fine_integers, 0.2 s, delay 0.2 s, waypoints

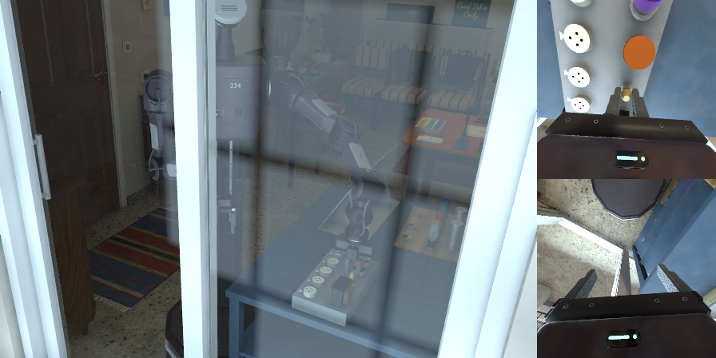R 373 -43 126, 0 0 -100, 0 100 0, 110. L 587 370 79, 0 1 -100, 49 87 0, 19. Base. Camera 1848 -59 961, -91 12 -40, 11 99 3
37301,-4254,12632,4,-31392,35,11000,58683,37000,7917,-7944,-30371,-84,1874,0,0,0

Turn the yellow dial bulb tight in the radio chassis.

37277,-4255,12710,2,-31405,15,11000,58636,36926,7897,-20340,-23950,-45,1380,20,4,-3
